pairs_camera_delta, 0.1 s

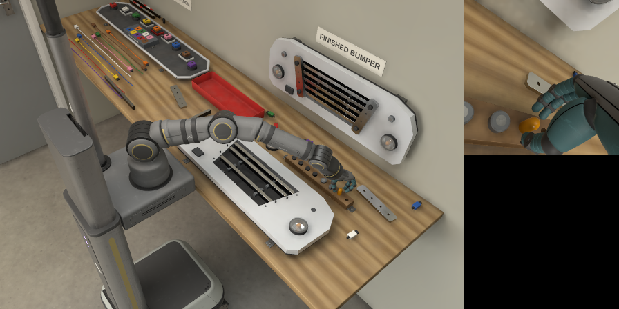R 376 121 1458, 0 71 71, 99 -11 11, 27, tips 12 20 104, 20 59 105, 5 60 105. Base. Camera 1162, 0 -71 -70

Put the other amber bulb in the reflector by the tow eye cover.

position x=+0 y=+1 z=+0 rotation rx=+0.0 ry=+0.1 rz=+0.0 grip=-1 thumb thumb_x=+0 thumb_y=+1 thumb_z=+0 index index_x=+0 index_y=-1 index_z=+0 middle middle_x=+0 middle_y=-1 middle_z=+0 | base forward=+0 left=+0 turn_left=+0.0
